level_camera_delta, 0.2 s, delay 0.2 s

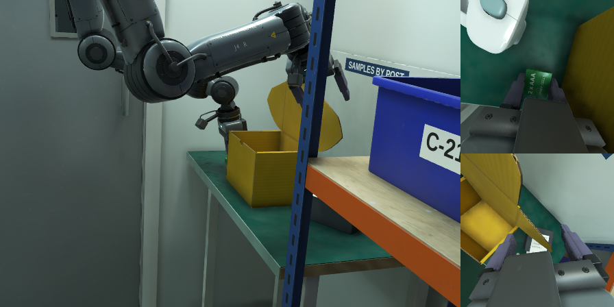R 229 187 1168, 49 78 39, 86 -38 -34, 88. L 42 427 1448, 20 98 6, 28 1 -96, 46. Base. Camera 467, 2 27 96, 100 -7 0

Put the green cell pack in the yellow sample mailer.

R500500500 L512407498508540494498 B500500500
